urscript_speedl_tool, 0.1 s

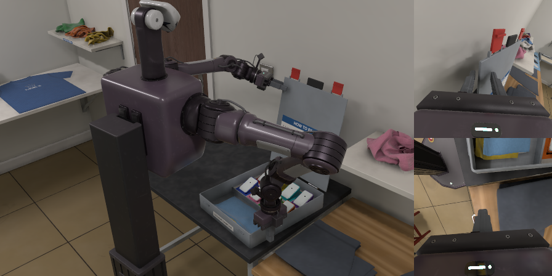R 152 1030 1163, 0 100 0, 81 0 58, 0. L 289 723 1752, 89 30 -36, -32 -17 -93, 34. Base. Camera 1137, -3 48 88, 100 6 0

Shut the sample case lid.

speedl(in_tool([0.000, 0.000, 0.000, 0.00, 0.00, 0.00]), a=5) # right
rq_move(253) # right
speedl(in_tool([0.000, 0.000, 0.000, 0.01, 0.04, 0.08]), a=5) # left
rq_move(193) # left
set_base([0.000, 0.000, 0.00])
